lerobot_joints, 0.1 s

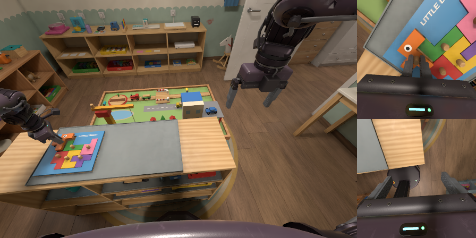R joints -24 142 44 111 -77 45 146, 425 -239 338, 0 0 -100, 0 -100 0, 110. L joints 98 62 -127 55 -63 22 -143, 499 567 58, 7 -3 -100, -77 -64 -4, 13. Torso joints 695. Base. Camera 122 -12 624, 65 -2 -76, -4 -100 -1
{"right_j1.pos": -24.2, "right_j2.pos": 141.7, "right_j3.pos": 43.6, "right_j4.pos": 110.5, "right_j5.pos": -77.1, "right_j6.pos": 44.7, "right_j7.pos": 146.4, "right_grip.pos": 100, "left_j1.pos": 98.4, "left_j2.pos": 61.7, "left_j3.pos": -126.7, "left_j4.pos": 55.3, "left_j5.pos": -63.5, "left_j6.pos": 21.8, "left_j7.pos": -142.8, "left_grip.pos": 12, "t1.pos": 694.6, "forward.pos": 0.0, "left.pos": 0.0, "turn_left.pos": 0.0}

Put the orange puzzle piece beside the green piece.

{"right_j1.pos": -24.2, "right_j2.pos": 141.8, "right_j3.pos": 43.6, "right_j4.pos": 110.5, "right_j5.pos": -77.1, "right_j6.pos": 44.7, "right_j7.pos": 146.4, "right_grip.pos": 100, "left_j1.pos": 97.5, "left_j2.pos": 60.9, "left_j3.pos": -126.7, "left_j4.pos": 54.8, "left_j5.pos": -63.3, "left_j6.pos": 21.6, "left_j7.pos": -141.7, "left_grip.pos": 0, "t1.pos": 694.5, "forward.pos": 0.0, "left.pos": 0.1, "turn_left.pos": 0.0}
